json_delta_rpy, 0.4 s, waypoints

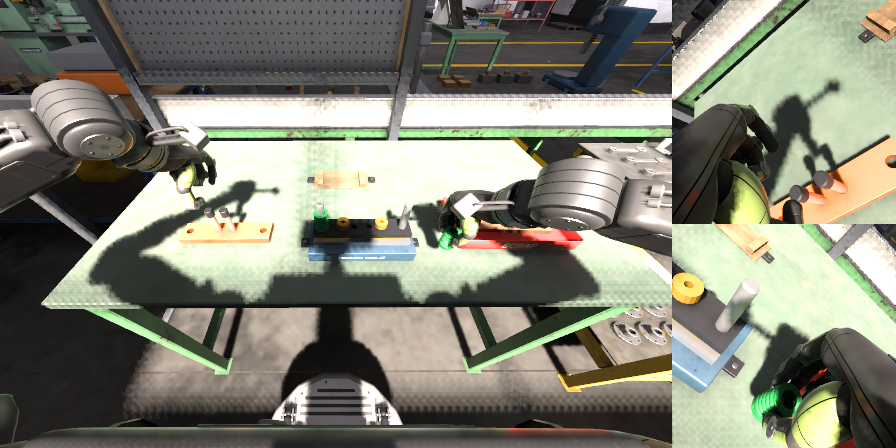R 392 -236 82, 0 -1 -100, 100 9 0, 23, tips 15 28 124, 21 66 125, 4 67 126, -13 61 122, -28 63 110. L 459 268 131, 0 0 -100, -100 -2 0, 31, tips 16 -16 107, 16 -79 108, 6 -43 74, -10 -41 66, -22 -39 60. Base. Head 0 48. Camera 100 0 438, 67 0 -74, 0 -100 0

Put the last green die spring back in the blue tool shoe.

{"right": {"position": {"x": 10.8, "y": 23.9, "z": 93.2}, "rotation": {"roll": 0.0, "pitch": 0.1, "yaw": 0.1}, "grip": 0.08, "thumb": {"thumb_x": 1.0, "thumb_y": 16.2, "thumb_z": -5.1}, "index": {"index_x": -1.1, "index_y": -9.0, "index_z": -2.0}, "middle": {"middle_x": 1.1, "middle_y": -6.0, "middle_z": -2.0}, "ring": {"ring_x": 0.0, "ring_y": -0.1, "ring_z": 0.0}, "little": {"little_x": 0.1, "little_y": 0.5, "little_z": 0.0}}, "left": {"position": {"x": -0.1, "y": 0.2, "z": 0.0}, "rotation": {"roll": -0.1, "pitch": 0.0, "yaw": 0.0}, "thumb": {"thumb_x": -0.1, "thumb_y": 0.4, "thumb_z": 0.3}, "index": {"index_x": -0.5, "index_y": -0.5, "index_z": 0.0}, "middle": {"middle_x": 0.0, "middle_y": 0.6, "middle_z": -0.4}, "ring": {"ring_x": 0.0, "ring_y": -0.2, "ring_z": 0.0}, "little": {"little_x": 0.2, "little_y": 0.0, "little_z": 0.0}}, "base": {"forward": 0.1, "left": 0.0, "turn_left": 0.0}, "head": {"pan": 0.0, "tilt": -0.1}}
